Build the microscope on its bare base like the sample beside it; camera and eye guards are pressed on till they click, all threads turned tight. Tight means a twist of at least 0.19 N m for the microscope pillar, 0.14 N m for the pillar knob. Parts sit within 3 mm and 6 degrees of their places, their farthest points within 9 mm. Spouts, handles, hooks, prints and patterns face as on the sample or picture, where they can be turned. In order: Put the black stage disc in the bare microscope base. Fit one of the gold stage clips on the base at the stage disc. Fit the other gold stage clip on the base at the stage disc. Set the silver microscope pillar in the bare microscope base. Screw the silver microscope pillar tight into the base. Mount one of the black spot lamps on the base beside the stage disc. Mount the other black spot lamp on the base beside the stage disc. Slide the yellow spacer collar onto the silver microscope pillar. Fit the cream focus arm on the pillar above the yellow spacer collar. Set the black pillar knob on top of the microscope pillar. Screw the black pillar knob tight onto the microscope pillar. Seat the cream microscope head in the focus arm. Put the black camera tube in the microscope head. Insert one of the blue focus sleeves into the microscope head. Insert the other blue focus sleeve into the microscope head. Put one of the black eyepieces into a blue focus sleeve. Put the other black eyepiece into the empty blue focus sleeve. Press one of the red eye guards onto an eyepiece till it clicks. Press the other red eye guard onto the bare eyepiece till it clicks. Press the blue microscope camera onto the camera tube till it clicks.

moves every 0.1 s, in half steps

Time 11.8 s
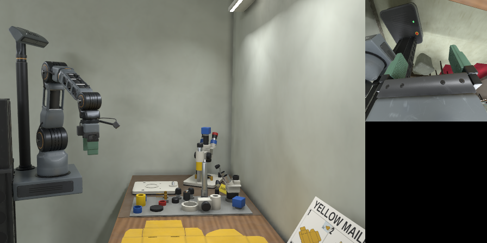C505 R412560566500600499543499409094e357480624

hold
R500494500
R500482500e500482500
R500468500e500466500
R500466500e502462498
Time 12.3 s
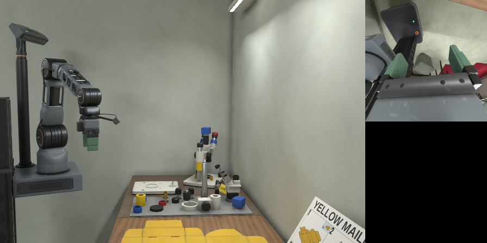C505 R412556566500600499543499409094e357476624

R500478500e502474500
R500490500
hold
hold
hold
hold
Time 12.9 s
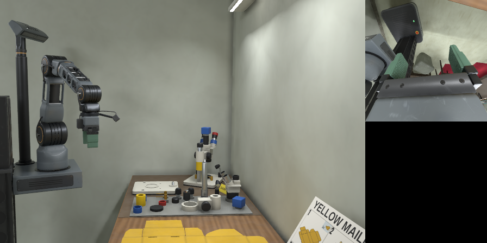C505 R412553566500600499543499409094e357473624

B501500496
B502500489
B504500478
B505500468
B507500459
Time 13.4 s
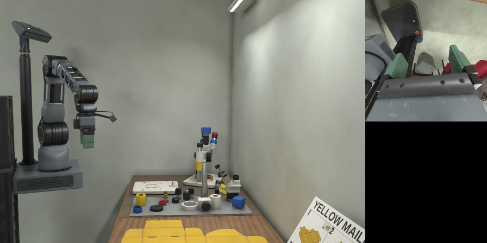C505 R410553562500600499538499407094e358473623

B508500451
R500500498 B510499443
B511499436
B512499431
R500500500 B513499426
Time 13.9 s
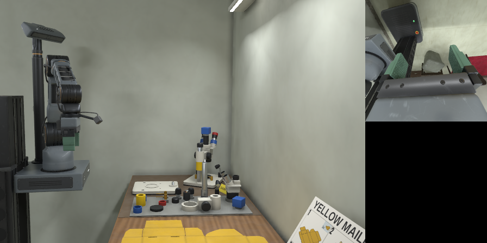C505 R398553548500600499514499401094e362473620

R498500500 B514499422
B515499418
B515499416
B514499415
B514499416
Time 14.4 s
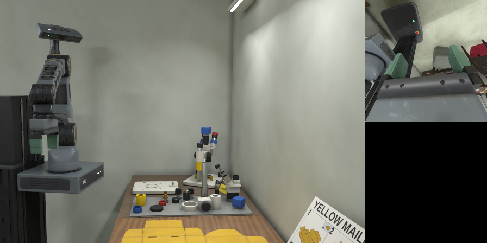C505 R379553535500600499484499401094e365473614

B514499418
B514499421
B513499426
B512499430
B511499436
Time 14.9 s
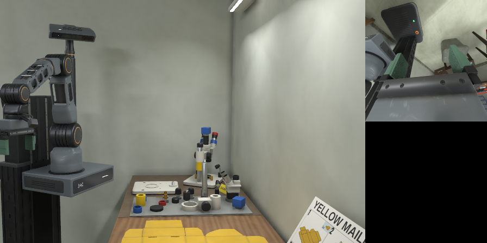C505 R358553528500600499458499409094e367473608

B510499444
B509499452
R502500500 B507499460
B506499469
B504500478
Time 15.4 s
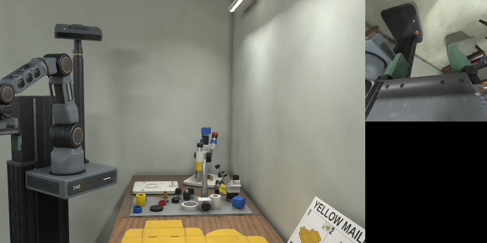C505 R347553527500600499444499417094e368473604

B502500488
R502500500 B504500496
B514500500
B526500501
B531500501
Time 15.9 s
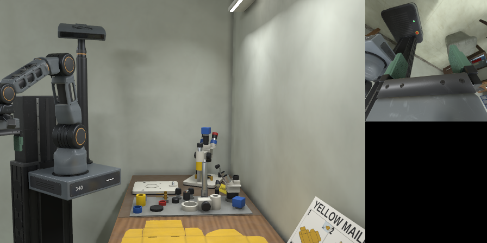C505 R352553523500600499443499418094e372473600

B524500502
hold
hold
hold
R500500500
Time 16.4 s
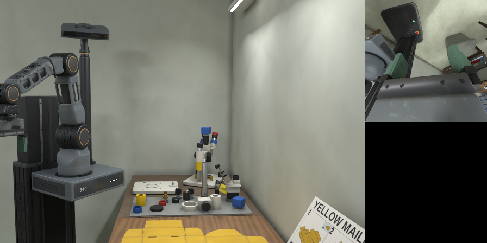C505 R355553520499600499444499417094e377473597

hold
hold
hold
hold
R517504511
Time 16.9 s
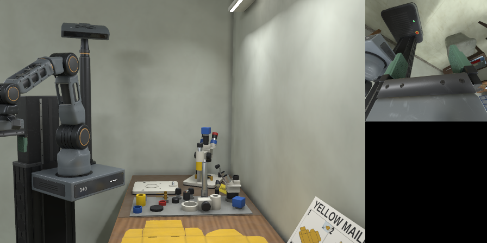C505 R355553520499600499443499418094e377473597

R536508523500498500500
R561512537500492500500
R582518547500486500500
R597526558500480500500
R604532564500476500476
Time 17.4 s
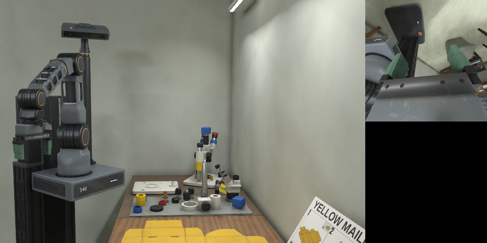C505 R372557530499600499451499413094e381472608

R608534565500474500500
R608536565502472498500
R608536565502470498500
R608538565500468498500
R608540563500466498500
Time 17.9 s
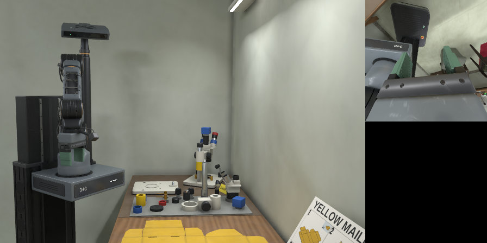C505 R404568549499600499478498402070e379472616

R606540563502466498500
R606542563502466500500
R606544563502466500500
R606546563502466498500
R606546561500466498500
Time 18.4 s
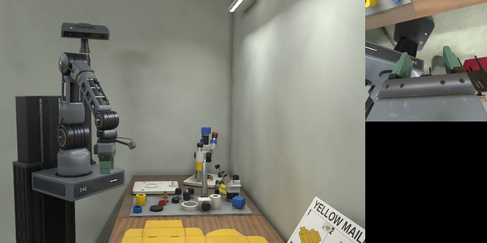C505 R431579566499600499509499400070e383472608

R604548562500466498500
R606552561502464498500
R606558561502464498500
R603562560502466498500
R599566558502466498500
